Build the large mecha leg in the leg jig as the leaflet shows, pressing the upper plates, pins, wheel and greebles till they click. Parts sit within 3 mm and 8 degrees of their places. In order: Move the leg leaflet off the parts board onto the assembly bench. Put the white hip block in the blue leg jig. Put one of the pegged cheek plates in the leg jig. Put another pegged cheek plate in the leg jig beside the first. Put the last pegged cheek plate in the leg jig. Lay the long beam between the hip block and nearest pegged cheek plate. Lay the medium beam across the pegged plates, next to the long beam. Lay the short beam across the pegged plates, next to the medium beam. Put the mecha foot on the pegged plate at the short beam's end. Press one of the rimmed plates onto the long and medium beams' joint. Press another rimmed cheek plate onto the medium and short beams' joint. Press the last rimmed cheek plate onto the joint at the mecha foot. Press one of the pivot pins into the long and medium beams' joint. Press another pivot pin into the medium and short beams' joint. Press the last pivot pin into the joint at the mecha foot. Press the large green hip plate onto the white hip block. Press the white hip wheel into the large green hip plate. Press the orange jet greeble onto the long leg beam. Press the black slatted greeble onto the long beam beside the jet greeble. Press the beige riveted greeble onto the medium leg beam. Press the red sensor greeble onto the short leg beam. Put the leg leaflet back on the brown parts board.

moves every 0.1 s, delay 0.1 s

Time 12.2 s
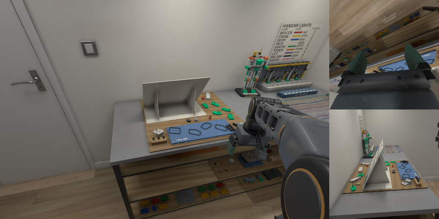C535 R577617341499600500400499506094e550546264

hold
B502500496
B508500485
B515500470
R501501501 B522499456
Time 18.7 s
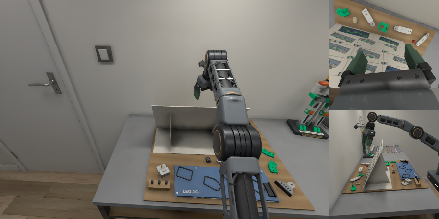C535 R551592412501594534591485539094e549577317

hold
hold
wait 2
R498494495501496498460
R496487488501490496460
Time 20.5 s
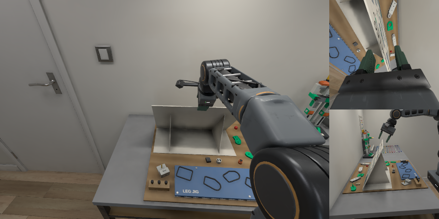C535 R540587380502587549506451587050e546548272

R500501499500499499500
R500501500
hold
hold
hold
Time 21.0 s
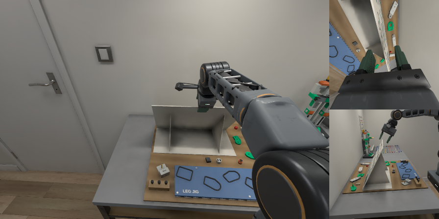C535 R540588379502587550503450587050e546547270

R500506503
R500513506500500501500
R500519509
R500521511
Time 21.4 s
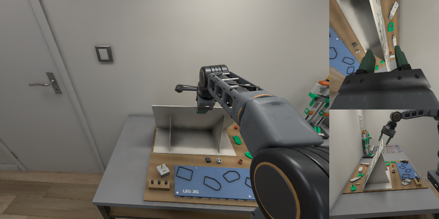C535 R540591380502587550504450587050e546548271

R500520511
R501516509
R501509505
hold
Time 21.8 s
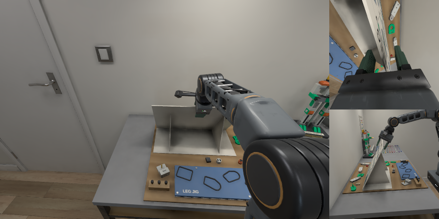C535 R540600385501587550504450587050e545549276

hold
R500499500500500500460
R500500500500500500460
R500500500500500500460
hold
R500499500500500500460
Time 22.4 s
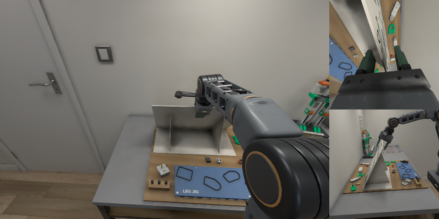C535 R540600385501587550504450587048e545549276

R500500500500500500461
hold
hold
hold
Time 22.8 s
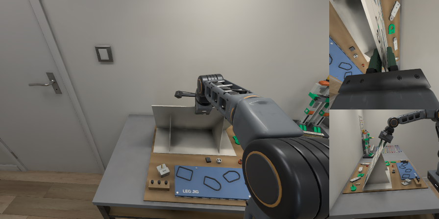C535 R540600385501587550504450587012e545549276

hold
hold
hold
R500489500
R501478499
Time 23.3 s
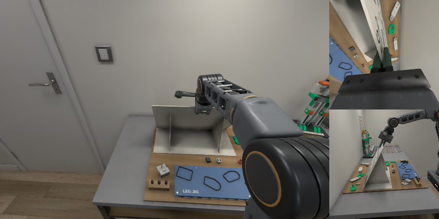C535 R540600385501587549504451587003e545549277

R509469496500502500500
R519467492500505500500
R534477486499509501500
R546490481499512501500
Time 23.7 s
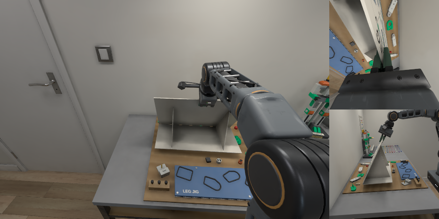C535 R543590384502588548506452588003e546549275

R552497479498513501500
R551498478498513500500
R552499478499514500500
R552499478499514500500
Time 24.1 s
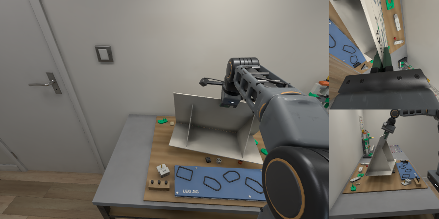C535 R565586375510590543524456586003e549547270

R552499479499514499500
R552500479499514499500
R553499477499514499500
R552499478500513499500
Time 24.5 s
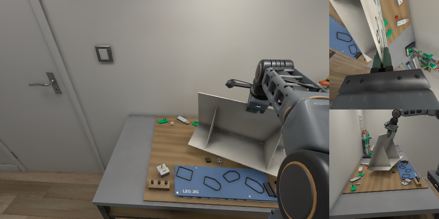C535 R588586366519590538542457580003e551547267

R552499478500513499500
R552499478500513498500
R552499479500513498500
R552500479501512498500
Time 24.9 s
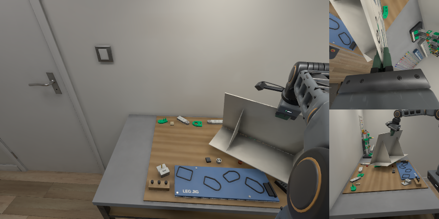C535 R611586356527590533557457570003e555547267

R553500478501511498500
R552499478501511498500
R552499478501510498500
R551500478501509498500
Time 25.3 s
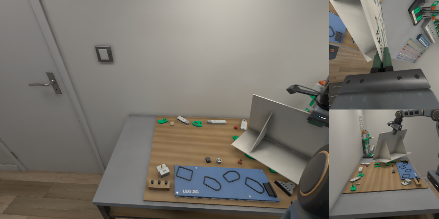C535 R634586347534589529568455559003e561549270

R551500478501508499500
R552500479501507499500
R552500479501507498500
R552500478501507498500
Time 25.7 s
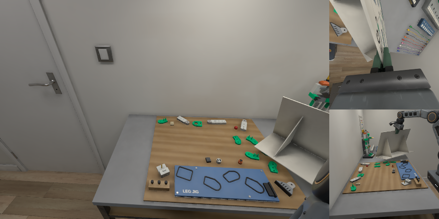C535 R657586338538589525574454549003e572552273

R550500479501507498500
R549502480502506498500
R540512483502505498500
R529522488501504498500
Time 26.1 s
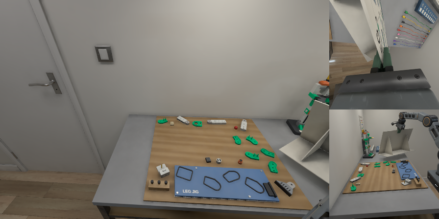C535 R679587329542588523578452541003e587560276

R515526494
R504526498
R499520500
R498512501
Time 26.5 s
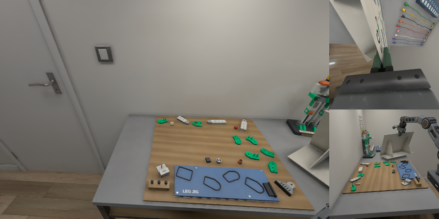C535 R688598326544587522578451538003e591563276

R499507501
R499504500
R500502500
hold
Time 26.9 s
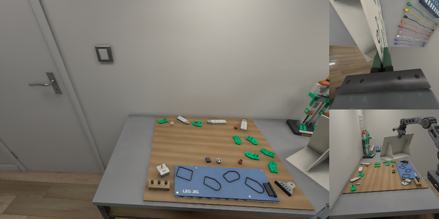C535 R687602326544587522578451538003e590563276

hold
hold
R500501500500500500532
hold
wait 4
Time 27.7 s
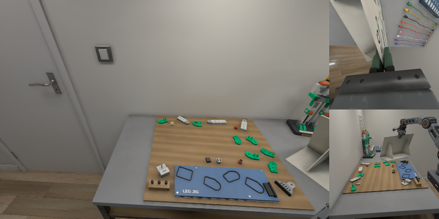C535 R687602326544587522578451538011e591563276

hold
hold
hold
hold
R495491498
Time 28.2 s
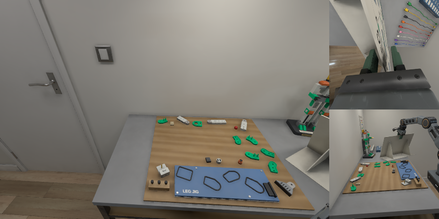C535 R687602326544587522578451538035e590563276

R490482496
R481473491
R473469487
R461476483
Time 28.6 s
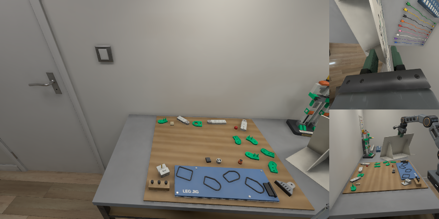C535 R683595324544587522578450538035e586559274

R451489481498498500527
R445500486495492500500
R443506493491486500500
R444511500488480499500
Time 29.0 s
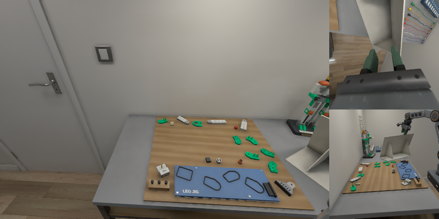C535 R663589317544587522576451543035e567549265

R444514505487476499500
R445517509486474500500
R445518511485473500500
R445518512486472500500
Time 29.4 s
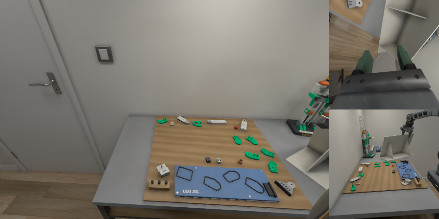C535 R642594317540589520558458570062e551546257

R446518512487471500500
R446518512487471501500
R445518512487471501500
R445518512488471501500
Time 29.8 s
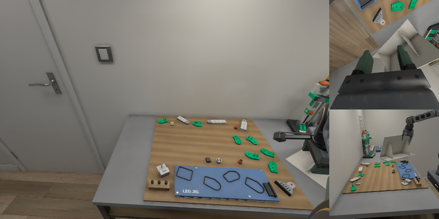C535 R614603322533593516517478596062e544546250

R445518513489470501500
R445518513489470502500
R445518512489470502500
R445518512490470502500
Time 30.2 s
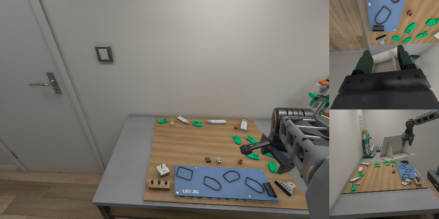C535 R590610327526596512473495596062e543546245

R444518512491470502500
R444519513491469503500
R444518513492469503500
R445518512493469503500
